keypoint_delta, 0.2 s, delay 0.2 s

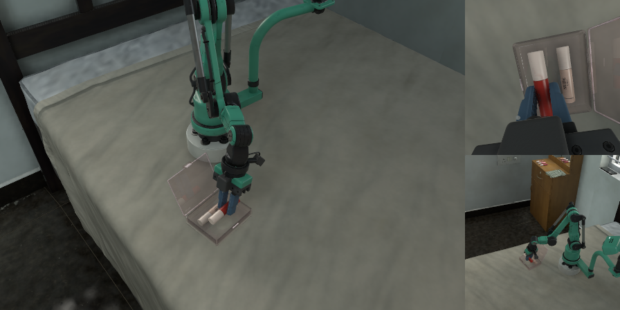R -22 740 612, -17 97 -19, -74 0 67, 16. Camera 800, -1 69 72, 100 1 0

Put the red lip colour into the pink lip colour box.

R501531499495500504504500497
